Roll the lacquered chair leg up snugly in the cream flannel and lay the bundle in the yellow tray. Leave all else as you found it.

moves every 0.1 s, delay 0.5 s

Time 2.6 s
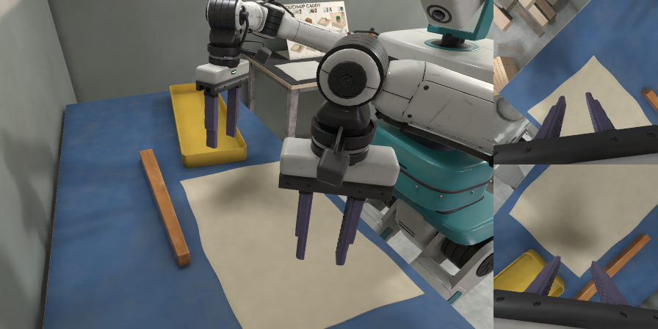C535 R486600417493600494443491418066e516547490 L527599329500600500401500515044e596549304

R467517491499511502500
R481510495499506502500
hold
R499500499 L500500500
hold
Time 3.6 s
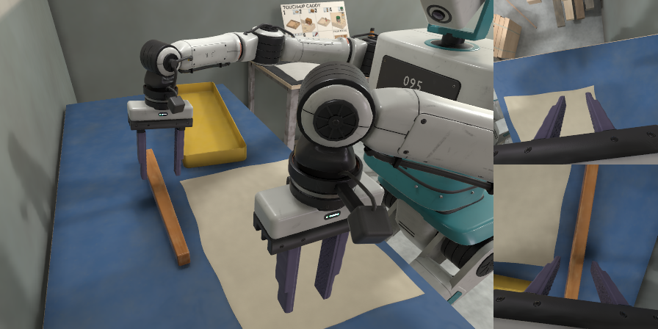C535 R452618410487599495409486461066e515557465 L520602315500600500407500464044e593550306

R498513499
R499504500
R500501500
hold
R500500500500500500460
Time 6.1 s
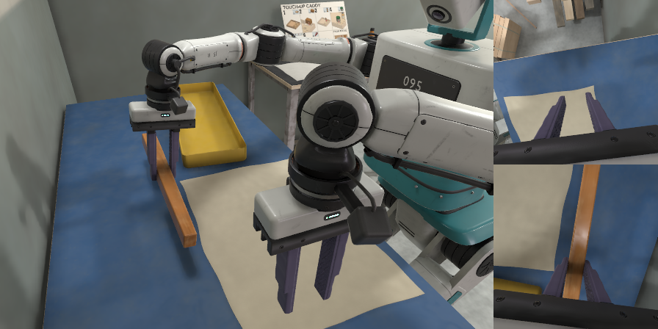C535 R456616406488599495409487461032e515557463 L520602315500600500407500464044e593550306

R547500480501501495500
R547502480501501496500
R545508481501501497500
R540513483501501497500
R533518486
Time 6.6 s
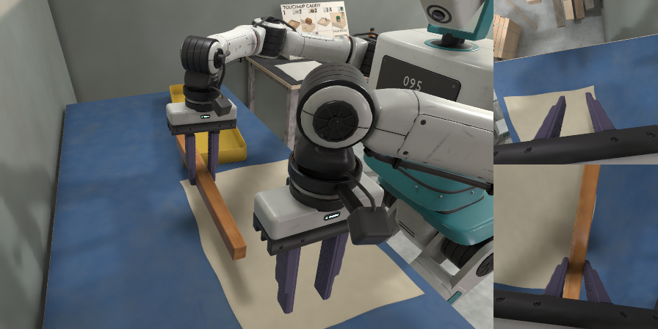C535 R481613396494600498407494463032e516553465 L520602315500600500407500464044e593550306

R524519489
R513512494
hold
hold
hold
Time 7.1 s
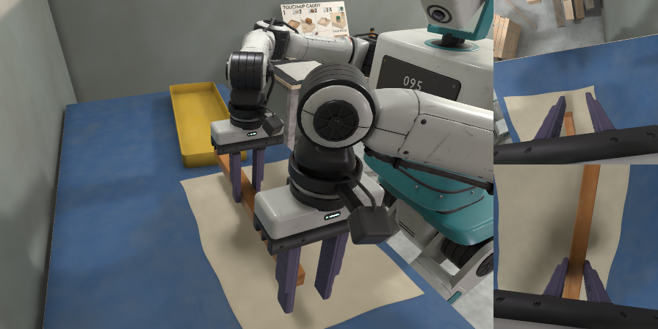C535 R504617385500600500406500466032e517553460 L520602315500600500407500464044e593550306

R500511501 L492508505
R501521501500499500500 L482517509
R500521501 L475524512
R500514501 L473525514
R501507501 L474526514
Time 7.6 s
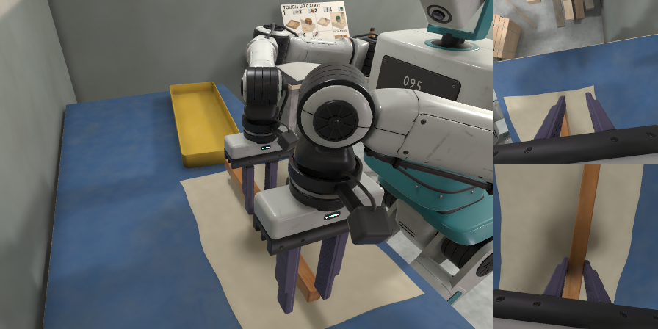C535 R509622383500600500406500466032e517556458 L520602315500600500407500464044e593550306

R500502500 L474524513
L478520510
L484515508
L491508505
hold
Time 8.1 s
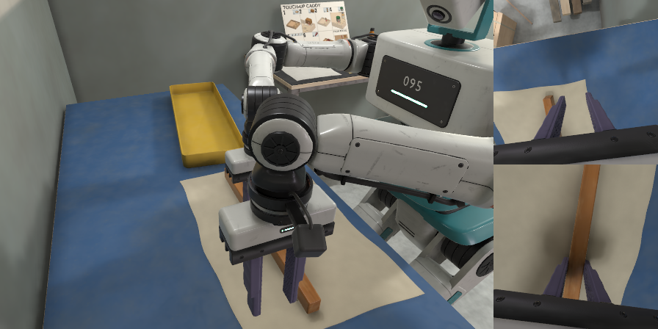C535 R509631384500600500406500465032e516560458 L509612321500600500407500464044e585554311

hold
hold
hold
R500500500500500500512
hold
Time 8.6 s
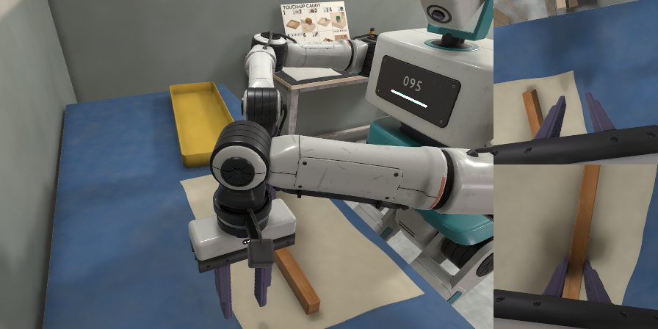C535 R509631384500600500406500465032e516560458 L501621325500600500407500464044e575558319

hold
hold
hold
hold
R500498501
R500484501
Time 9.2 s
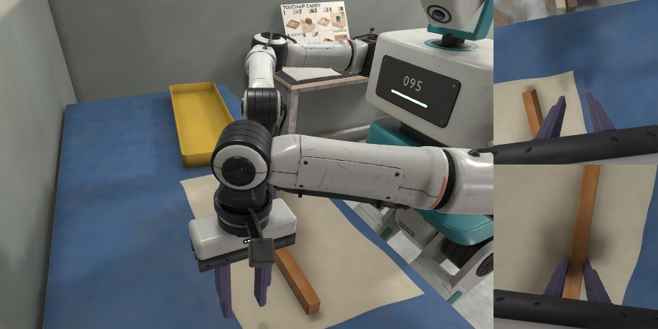C535 R509631384500600500406500465042e516560458 L501620325500600500407500464044e576558319

R497470502
R484472510
R469482520
R460493526
R456500529
R455504529
R455504529 L500502500
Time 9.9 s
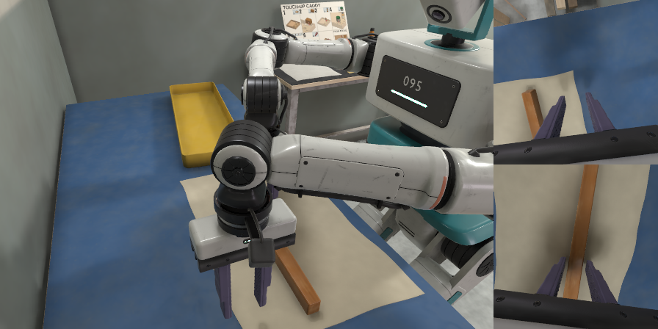C535 R509624384500600500406500465044e517557459 L501620325500600500407500464044e576558319

R455504529 L500509500
R456507528 L500516500
R465516522500499501500 L500520499
R477525515 L500520499e499506499
R489528508 L500520500
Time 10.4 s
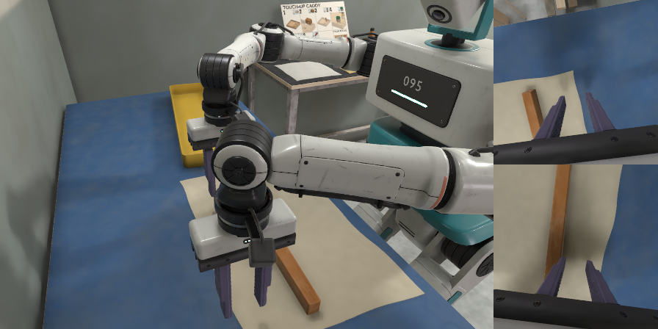C535 R488620398501600500406501465044e515557468 L501620325500600500407500464044e576558319

R496523502 L500518501
R499513500 L500512500
R500505499
L500505499
hold
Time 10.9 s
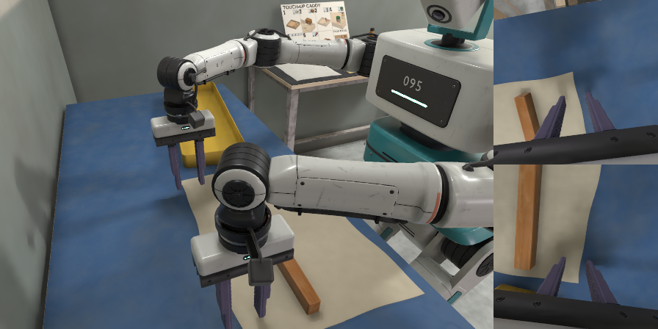C535 R468627411501600500407501464044e513561471 L501628325500600500407500464044e576561319

R500505499500500500460 L500504499500500500460
R500504499500500500460 L500503499500500500460
R500502499500501500460 L500502499500500500460
hold
L500501499499500500462
R500502500500500501490
R500500501500500500495 L500500500
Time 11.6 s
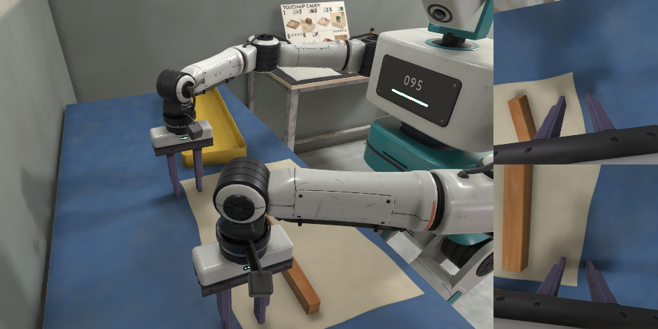C535 R467632412500600500407500464044e513564470 L501632325500600500407500464044e575563319

R503492502500500500500 L504491500
R507482503 L508481501
R512473505499500501500 L513473504500500502500
R517471507499500502500e501481524 L518472507499500503500
R521474509499500504500 L523474509499500503500
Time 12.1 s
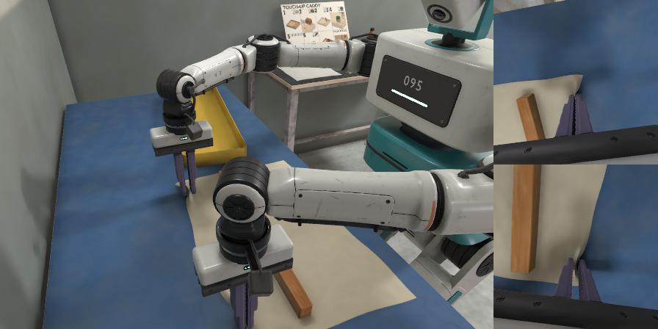C535 R467632411500600500407500464013e513564471 L501632325500600500407500464002e575563319

R525477510498500505500 L526477510499500504500
R528483511497500505500 L528483511498500506500
R530489512497500507500 L529489511497499507500
R530497512497500509500 L530496511497499508500
R530503512496500510500 L530503511496500510500
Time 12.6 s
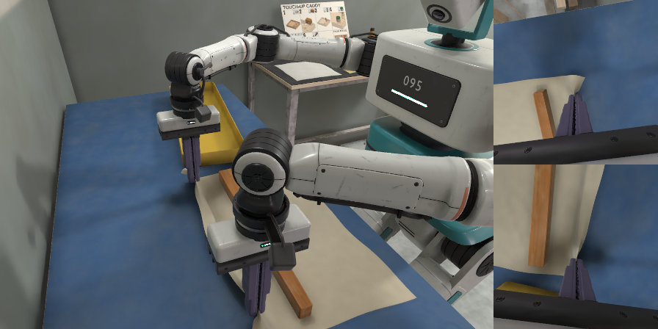C535 R472622414498600499407498464002e513558478 L506622327497600499407497464002e582558313

R528511511496500510500 L528511511496500511500
R525516510496500510500 L526516510496500511500e529504488
R521518508497500509500 L521519508496500509500e522506491
R517517507497500507500 L516517507497500507500
R509510504498500504500 L509511504
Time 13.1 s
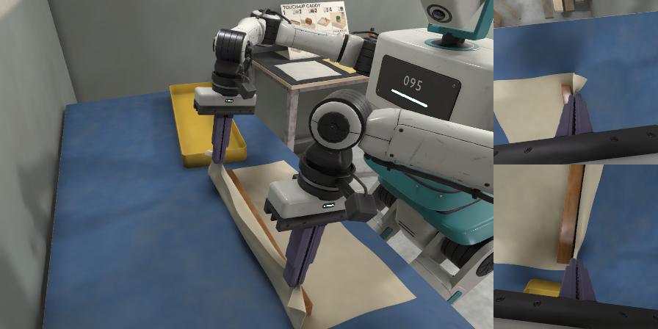C535 R487614420484598494408482465002e516553497 L522614333484599494408483464002e598554302

R503504501 L503503501500501501500
hold
L500500500500500500500
hold
hold
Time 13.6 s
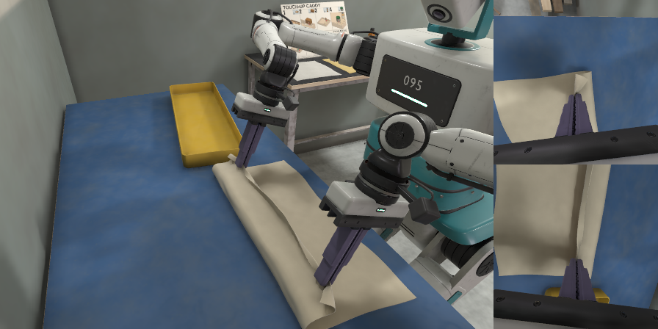C535 R500622425466593487413463467002e519556508 L534622337466593486413463466002e612557295

hold
hold
R500500500500500500540 L500500500500500500540
R500500500500500500540 L500500500500500500540
R500500500500500500540 L500500500500500500540
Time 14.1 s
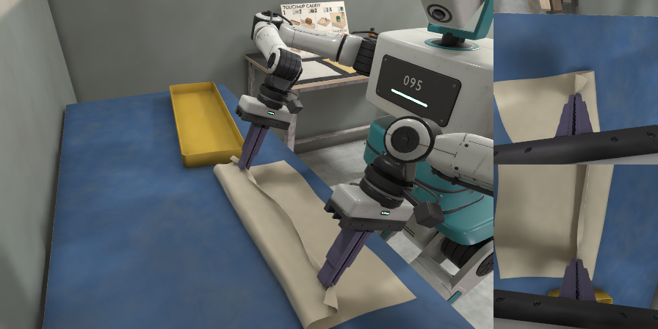C535 R501623425465593486413462467002e519556509 L535623338465593487413463467002e613558295

R500500500500500500540 L500500500500500500540
R500500500500500500536 L500500500500500500538
hold
hold
hold
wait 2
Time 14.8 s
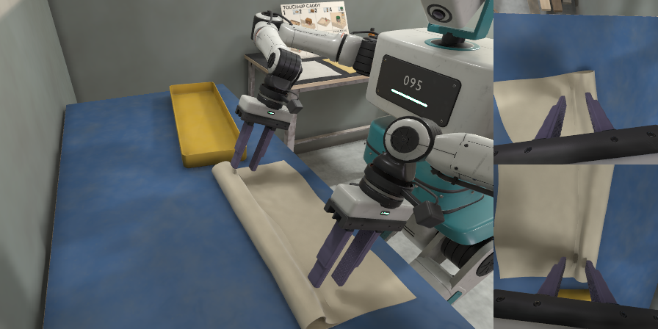C535 R501623425465593486413463467042e519556509 L535623338465593487413463467043e613558295

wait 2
R499498499500500498500 L498498500502500499500
R496493495499499492500 L493494500506501495500
R494491492497499487500 L488491501511502492500
R493493490496499485500 L486493502513502492500
R493497490496498485500 L487497502513502492500
R493499490496498485500 L488500502512502491500
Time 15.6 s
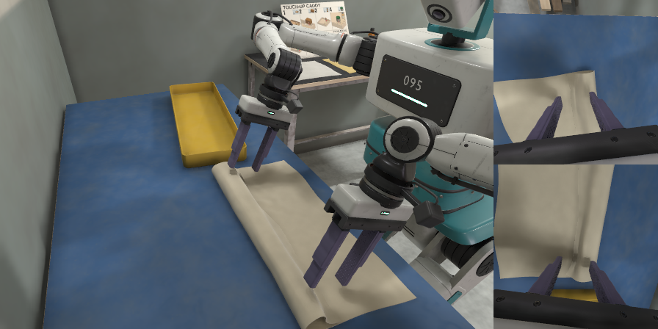C535 R501623425465593486413463467060e519556509 L535623338465593487413463467060e613558295

R493503491496499486500 L487502502512502492500
R494508491497499486500 L487507502512502493500
R495512492497499488500 L490512501510501494500
R497516496498499494500 L494517501505500496500
R499516499 L498516500501500499500
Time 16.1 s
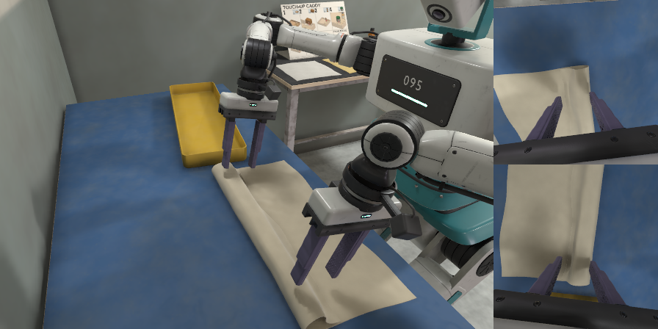C535 R497620421487597481408481466060e518557508 L529620338478597506409481464060e609558296

R500509500 L500509500
hold
L500500500500500500500
hold
hold
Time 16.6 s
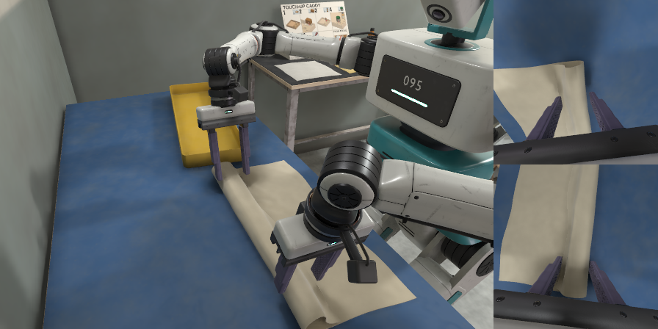C535 R495625417509597476406500465060e516563503 L524625339491597524406500465060e601562299

R500500500500500500460 L500500500500500500460
R500500500500500500460 L500500500500500500460
R500500500500500500460 L500500500500500500460
R500500500500500500460
R500500500500500500490 L500500500500500500460
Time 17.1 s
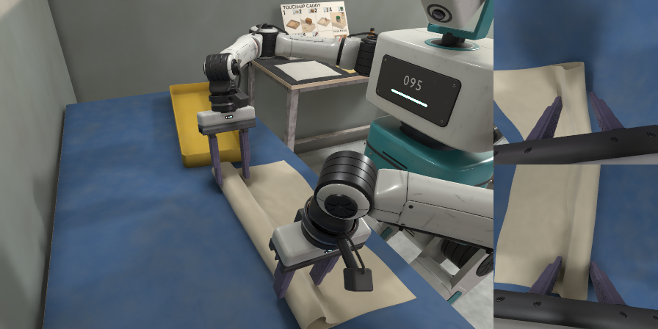C535 R495627417509597475406500465060e516564503 L524627339491597524406500465060e601563299

R500500500500500500490 L500500500500500500490
R500500500500500500490 L500500500500500500490
L500500500500500500490
L500500500500500500490
hold
hold
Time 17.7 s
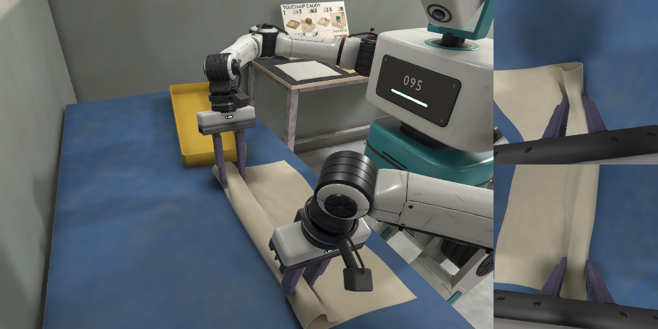C535 R494627417509597475406500465038e516564503 L524627339491597524406500465028e601563299

hold
R501500501499500503500e501496503 L501500500499499503500
R502499501497500510500e505493514 L502499500496499511500
R503498502494500518500 L504499500493499518500
R505498503491500525500 L505499500491500524500
R506498504490500528500 L506500500490500528500
R507499504490500528500 L506501501489499529500e547507490
R506500503491499526500 L506501501490499527500
R505501503493499523500 L505502501492500523500
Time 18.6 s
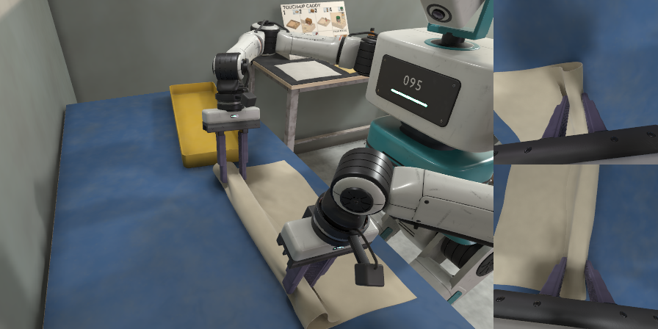C535 R495627417498596472407488465039e517562506 L524627340480596520407488465028e605563297

R504501502495500517500 L504502500494500517500
R502502501498500508500 L502502500497500508500
R500502500500500502500
R499502500
hold
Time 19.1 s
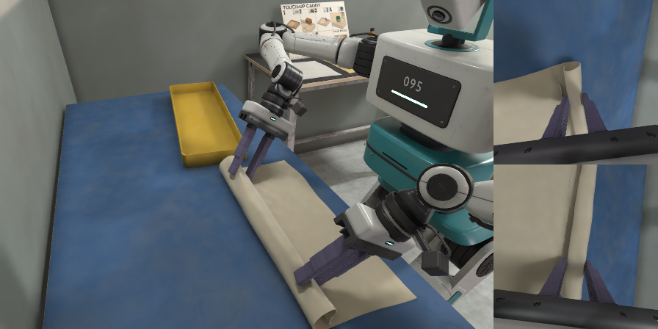C535 R499625418453576455427438472039e524565522 L527626341435576504427438472028e628567291

R499502500501500500510 L499502499500500499510
R499502500501500500506 L499502499500500499506
hold
hold
hold
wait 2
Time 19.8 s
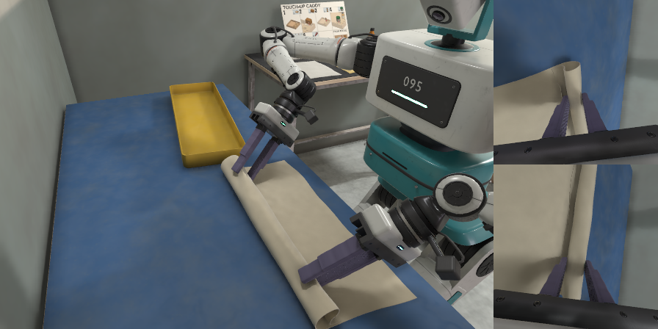C535 R500625418444568453434429475038e525570524 L528626341426568502434429474028e634570291

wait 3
R501500501501500496500 L501500500501500496500
R505498502505500486500 L505499501505500487500
R508496504508500477500 L508498502508500478500
R512495504510500474500 L509497503509500474500
R514495504510500474500e493481487 L510497505509500474500
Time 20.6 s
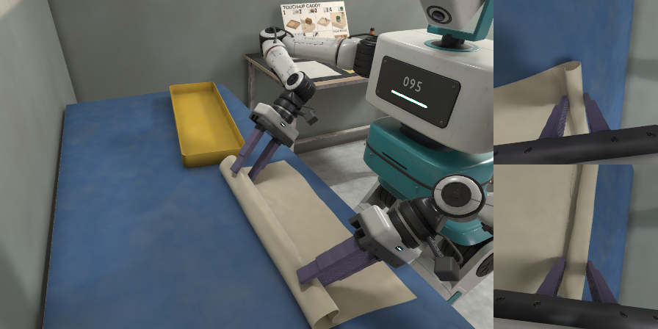C535 R499625418444568453434429475045e525570524 L528626341427568502434430474034e634570291

R514496504509500476500 L511499506509500476500
R513498504508500478500 L510500505508500478500
R512500504506500481500 L508501504507500481500
R509499503505500485500 L506500503506500485500
R506494502503500491500 L504494502503500492500
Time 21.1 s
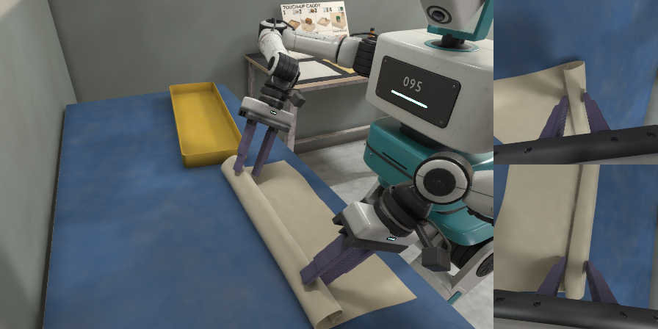C535 R503624420471588463415458468045e524563521 L531625342453588510415458468034e627565292

R503491501 L502491500
R500492500 L501492500
R500497500 L500497500500500500500
hold
hold
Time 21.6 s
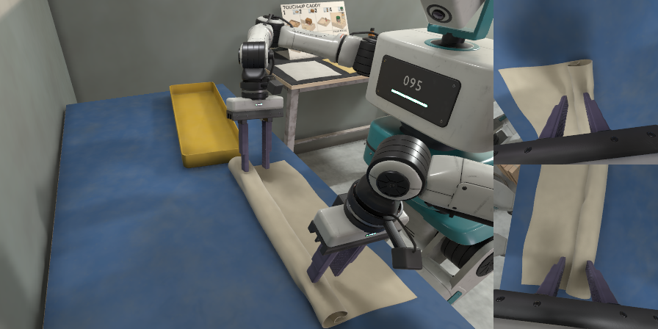C535 R509622422503596474407494465045e520559514 L536625344485596522407494465034e613561294

R493500498501501499512 L494501498500500498522
R486501496501501497500 L488501496501501497500
R484506495501501496500 L487505496501501497500
R487511495501501497500 L489508496501501497500
R493517497 L494511498
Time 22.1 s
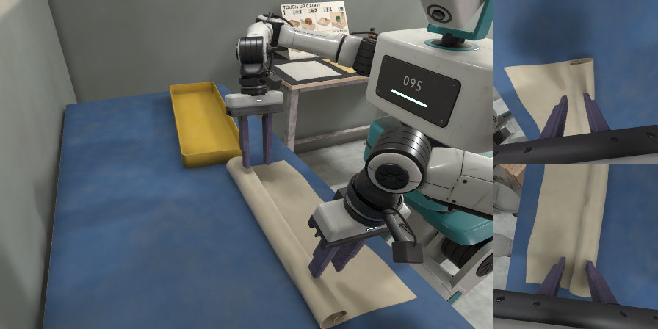C535 R509619422505596474407495465044e520558513 L536622344486596523406495465034e612560295

R497520499 L498512499
R499513500 L500508500
hold
hold
hold
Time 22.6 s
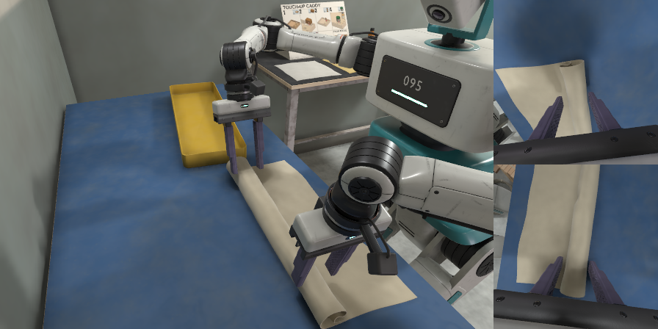C535 R503623420509597475406500466056e518560509 L531624342492597524406500466056e606561297

R500500501500500500460 L500500500500500500460
R500500500500500500460 L500500500500500500460
R501500500500500500460 L500500500500500500460
R500500500500500500460
R500500500500500500490
R500502500501500500490 L500500500500500500460
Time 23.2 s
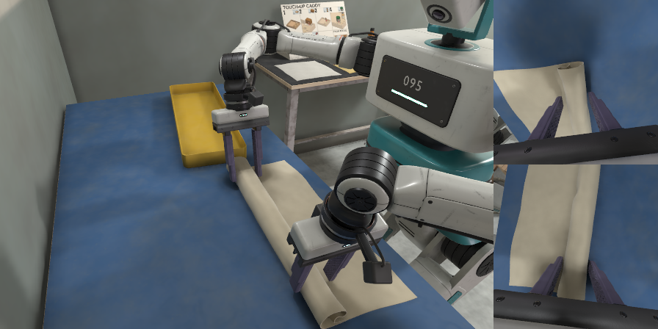C535 R503627420509597475406500466056e518562508 L530627342491597524406500466056e606562297

R500502500500500500490 L500501500
R500502500500500500490
hold
hold
hold
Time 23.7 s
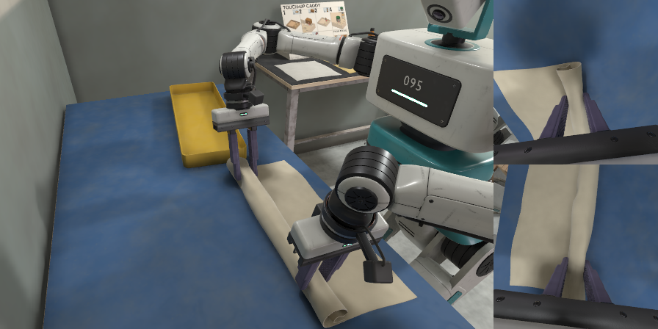C535 R503627420509597475406500466032e518562509 L530627342491597524406500467033e606562297

hold
R495502498 L495502498e498497501
R484501494 L486502495500499500500
R473501490500499500500 L476502491500498500500
R466501486500498501500 L470502488
R461501484500498501500e493497471 L466502486500498500500
R458501483500498501500e494499468 L463502485500497500500
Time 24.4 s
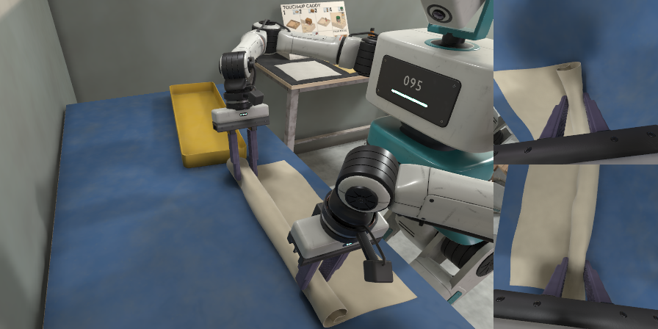C535 R503627420509597475406500466032e518562508 L530627342491597524406500467033e606562297

R458501484 L463501485
R459501484500498501500 L464501486499498501500
R463501486 L468502488499497501500
R469501488500499502500 L473502489
R479501492498499506500 L481502492498499505500
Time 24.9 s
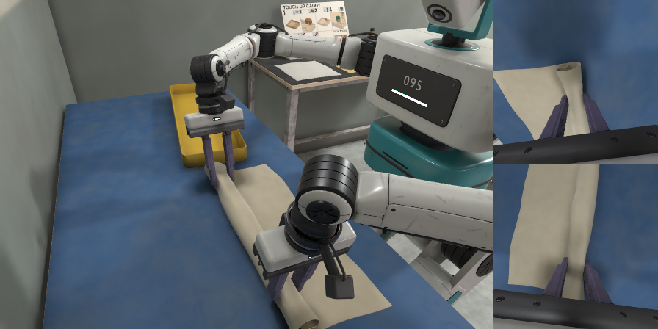C535 R486627413511596476407501464032e515562498 L516627336491597525407501464033e596562301

R491500497496500512500 L492501496495499511500
R500499501493500517500 L501500500493499516500
R503499503491500521500 L505500501491499520500
R504499503490500523500 L505500501490500522500e544497474
R505500504489500526500 L506500501490500524500
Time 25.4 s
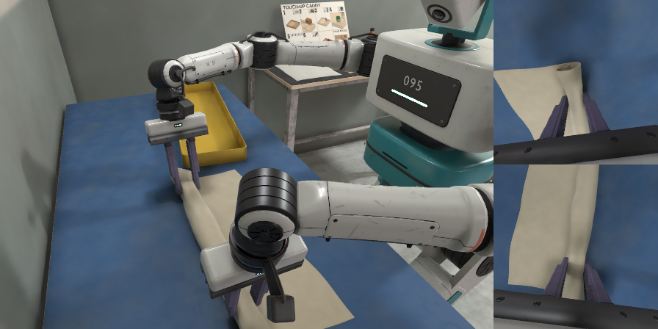C535 R467627406511596476408500461032e513564476 L499627330490597524408500461033e582563312

R505501504488500527500 L507501501489500526500
R506501504489500525500 L508502502490500524500
R506501503491500520500 L507502502492500520500
R504501502494500512500 L504502501495501512500
hold
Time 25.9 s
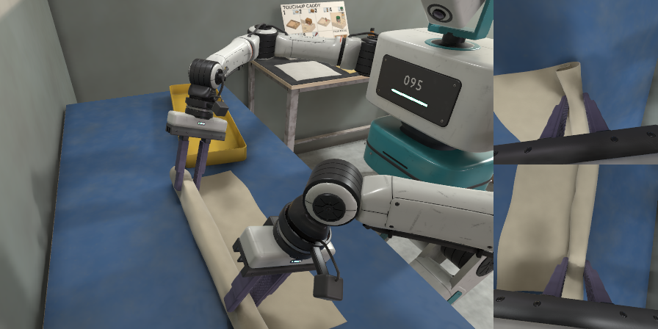C535 R467626406476590463415462464033e514563497 L499626330455589508415461464032e598562301

L501502500
R499501500500500501500
L501501500
hold
hold
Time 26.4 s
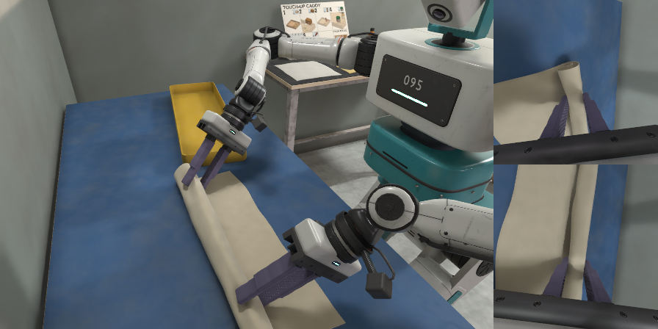C535 R470626407448569450434430472032e520568514 L502625331426568497435429473032e614567294

R500501501500500500510 L500501500500500499510
R500501501500500500506 L500501500500500499506
hold
hold
hold
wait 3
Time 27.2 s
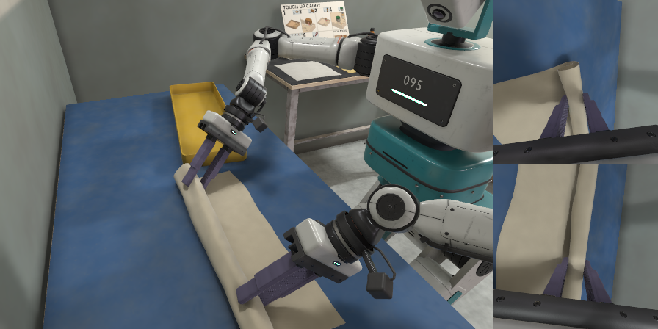C535 R470626407447568449435429472032e520568514 L502625331427568497435429473032e615567294

hold
L500500500
R500499499
hold
R500499500500500499500 L500501500501500499500
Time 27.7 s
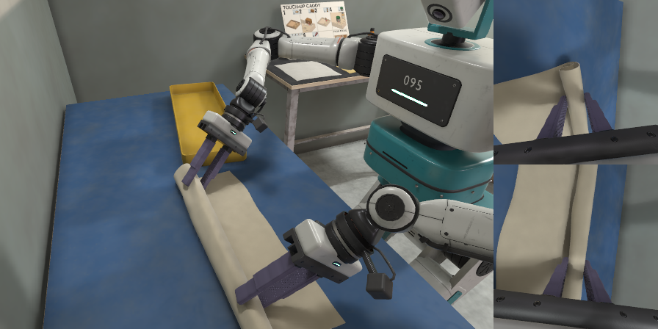C535 R470626407447568450435429472038e520568514 L502626331427568497435429473038e614567294

R505497503504500490500 L503500500504499490500
R511493506509500480500 L506499502508499480500
R514493506511500475500 L508497504511500475500
R514496505511500474500 L510496505512500475500
R514498504511500476500 L511496506511500476500
R513499504510499478500 L511497506510501478500
R511501504508500480500 L510499506509501481500
